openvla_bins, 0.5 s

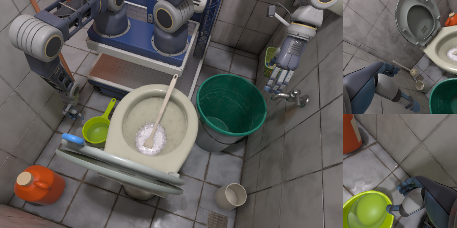R -461 19 1062, 35 64 68, -88 -2 47, 42, tips 13 12 104, 18 67 105, 3 67 105, -10 67 102. L 286 -112 620, -10 47 88, 30 -83 47, 81, tips 13 10 103, 18 -89 104, 3 -89 105, -11 -90 102. Camera 1165, 10 -47 -88

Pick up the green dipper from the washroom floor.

127 134 142 128 128 128 134 128 128 128 128 128 128 128 128 128 128 128 128 128 128 128 128 128 128 255 128 128 128 128 128 128 128 128 128 128 128 128
